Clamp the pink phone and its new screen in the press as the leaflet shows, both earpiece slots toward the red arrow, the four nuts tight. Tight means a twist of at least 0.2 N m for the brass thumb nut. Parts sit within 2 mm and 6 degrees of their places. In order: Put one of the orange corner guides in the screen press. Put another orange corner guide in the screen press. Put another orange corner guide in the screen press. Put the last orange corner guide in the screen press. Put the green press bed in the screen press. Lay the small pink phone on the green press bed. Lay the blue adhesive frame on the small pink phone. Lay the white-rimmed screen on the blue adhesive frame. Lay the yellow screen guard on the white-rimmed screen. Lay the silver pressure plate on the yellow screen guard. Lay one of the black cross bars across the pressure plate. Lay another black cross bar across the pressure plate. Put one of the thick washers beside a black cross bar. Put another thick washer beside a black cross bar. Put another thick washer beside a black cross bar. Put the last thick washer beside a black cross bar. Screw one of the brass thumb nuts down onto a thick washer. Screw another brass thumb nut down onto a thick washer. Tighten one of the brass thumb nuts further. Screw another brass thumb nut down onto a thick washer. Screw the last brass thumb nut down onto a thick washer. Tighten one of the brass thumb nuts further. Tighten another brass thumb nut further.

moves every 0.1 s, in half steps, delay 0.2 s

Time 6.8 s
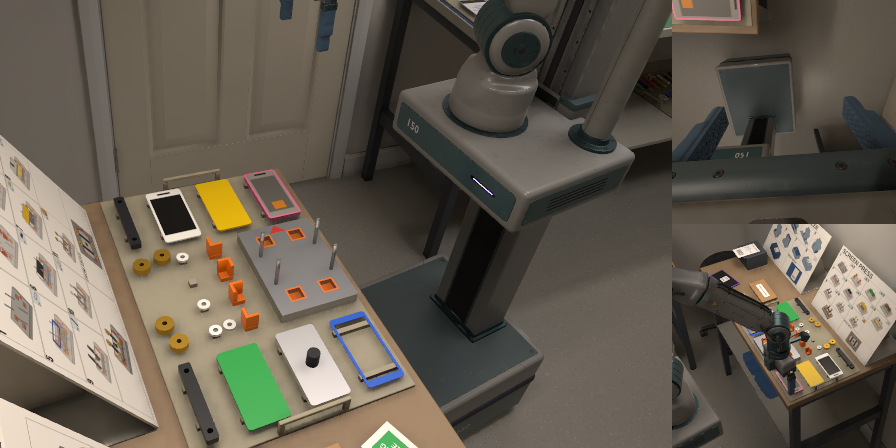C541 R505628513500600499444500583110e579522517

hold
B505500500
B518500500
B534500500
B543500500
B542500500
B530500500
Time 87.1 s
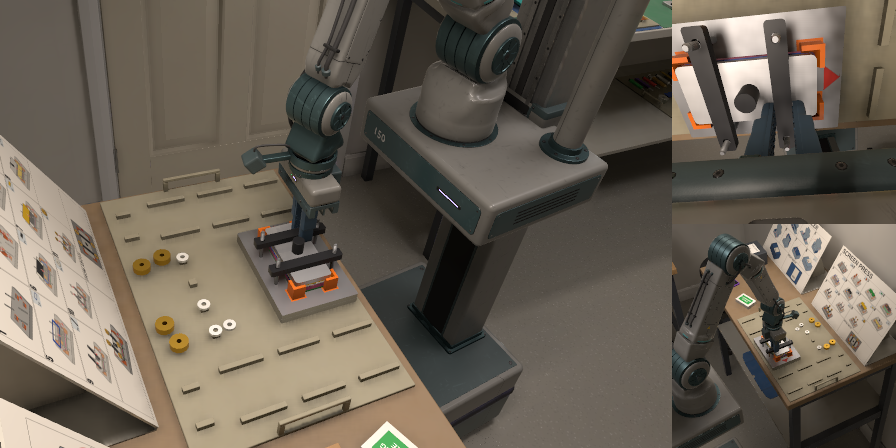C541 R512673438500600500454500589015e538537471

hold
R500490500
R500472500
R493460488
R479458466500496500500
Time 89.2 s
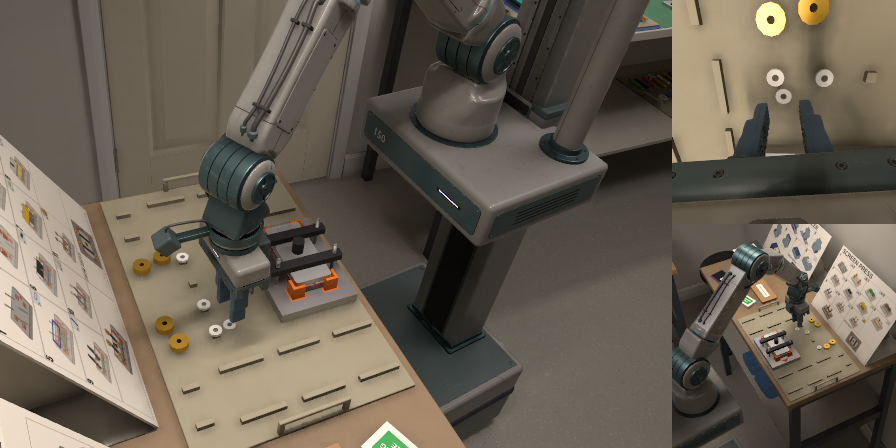C541 R490676400500600500445500584028e525557453

R499536497
R499534497
R500528500
R500518500
R502510501
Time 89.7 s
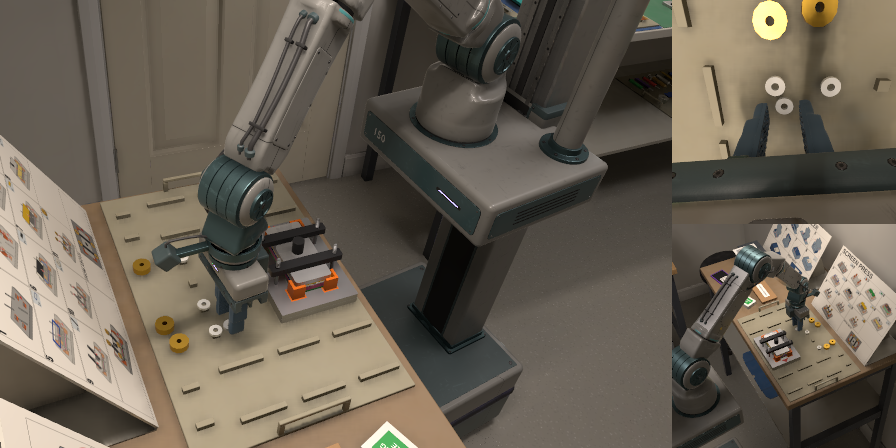C541 R490683399500600500445500584028e524561450

hold
hold
R502502501500500500485
hold
hold
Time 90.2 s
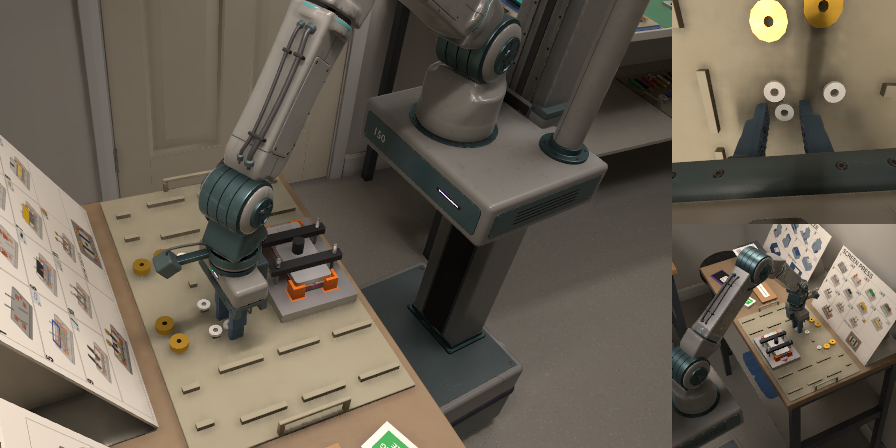C541 R490685399499600500445500584028e523563449

hold
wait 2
R499498502
R499488502
R504464505
R513442516
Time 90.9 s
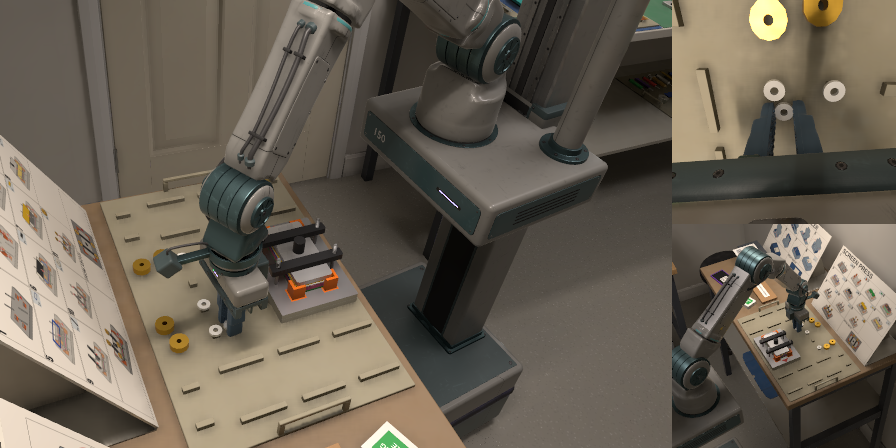C541 R490684399499600500445500584016e523563450

R532426539
R549424560
R556434567
R552452562
R537482545
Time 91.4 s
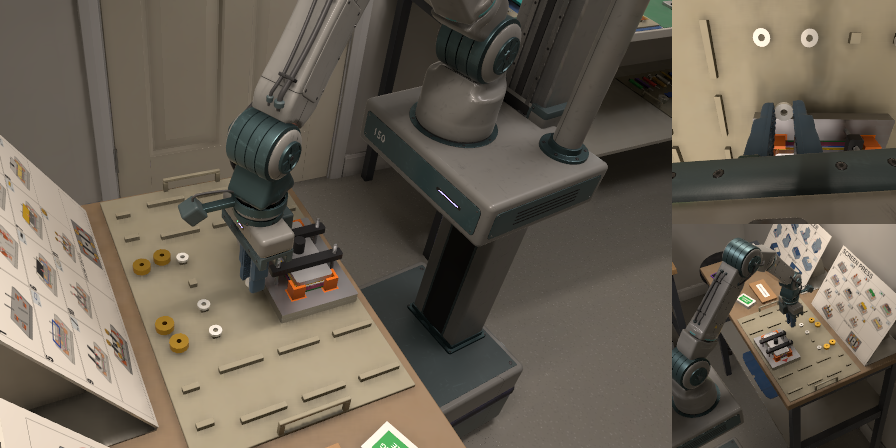C541 R498668409499600499445500584016e531549458

R521508526
R509514511
R503506502501500498500
hold
hold
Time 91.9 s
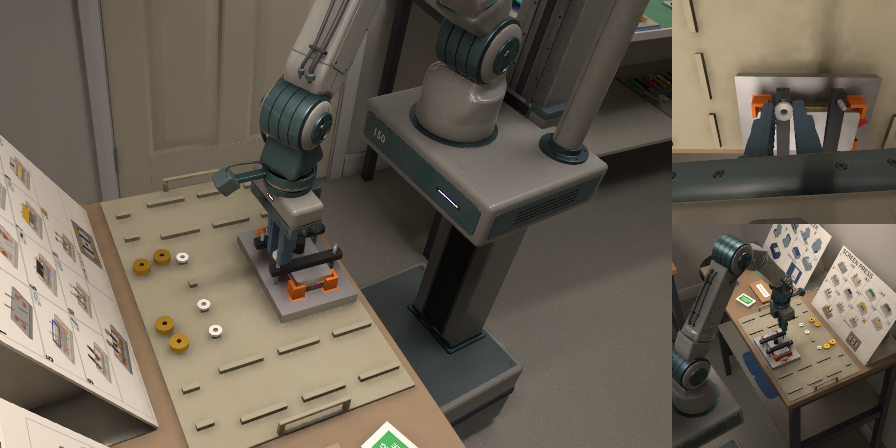C541 R505666418500600500445500584016e537541466

R500502500
R500506500
R500510500
R498512499
R500518500
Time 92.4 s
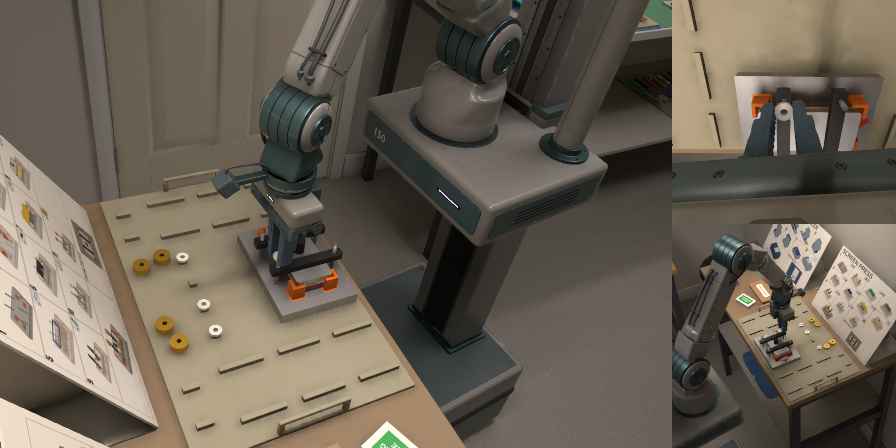C541 R505666418500600500445500584016e536541465

R500522500
R500518500
R500508500
R500502500
hold
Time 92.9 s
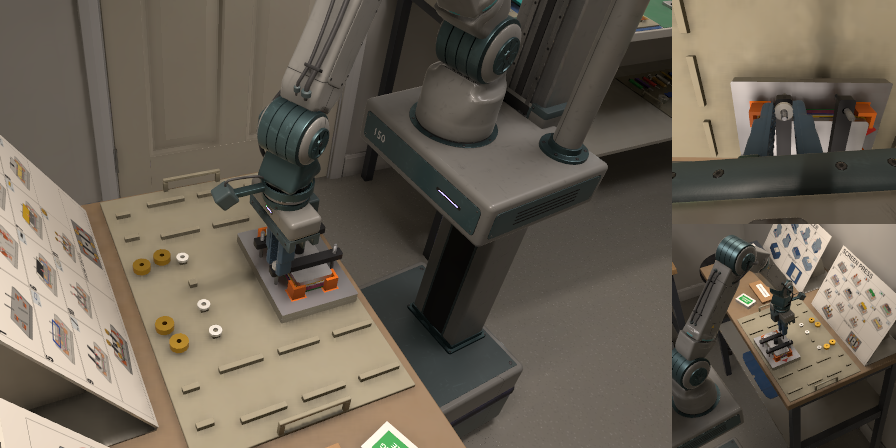C541 R505671417500600500445500584016e534544463

hold
R500500500500500500507
hold
hold
hold
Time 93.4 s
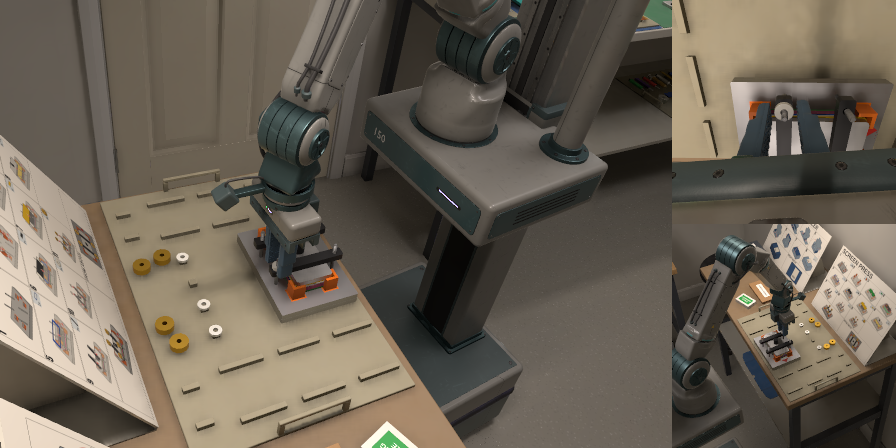C541 R505671417500600500445500584023e534544463

R499498502
R499484502
R497470501
R484468492
R467482485
R442506475
R425528468500500500505
